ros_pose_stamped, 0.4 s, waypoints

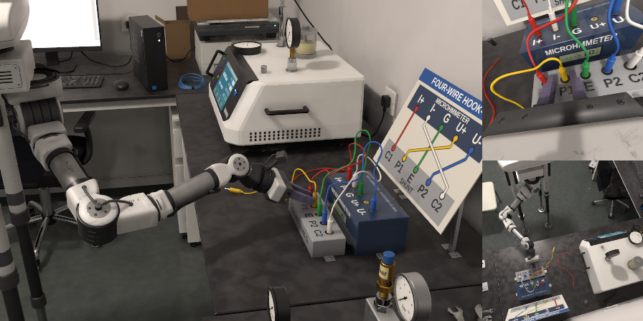R 903 -199 78, 88 -7 -47, -8 -100 0, 27. Camera 418 -1430 804, 22 88 -42, 97 -24 -1
pose: {position: {x: 0.9032, y: -0.1985, z: 0.0783}, orientation: {x: 0.855, y: -0.035, z: 0.517, w: 0.020}}
gripper: {position: 0.0271}

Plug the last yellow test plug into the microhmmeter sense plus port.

pose: {position: {x: 0.8466, y: -0.1722, z: 0.1000}, orientation: {x: 0.891, y: -0.061, z: 0.450, w: -0.018}}
